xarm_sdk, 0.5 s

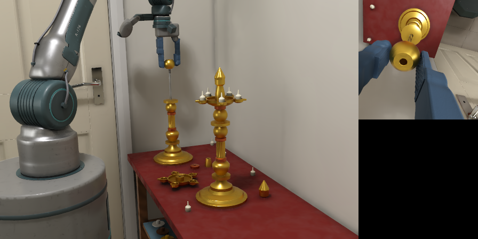R 498 379 373, -1 0 -100, -99 14 0, 41. Base. Camera -44 -1100 520, 37 90 -22, 92 -38 -3
arm.set_servo_cartesian([498.1, 379.2, 372.8, 179.7, -0.1, -97.8])
arm.set_gripper_position(387)
base.move(0.0, 0.0, 0.0)

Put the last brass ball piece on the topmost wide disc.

arm.set_servo_cartesian([498.6, 379.3, 362.6, 179.8, -0.1, -97.8])
arm.set_gripper_position(294)
base.move(0.2, -0.1, 0.0)
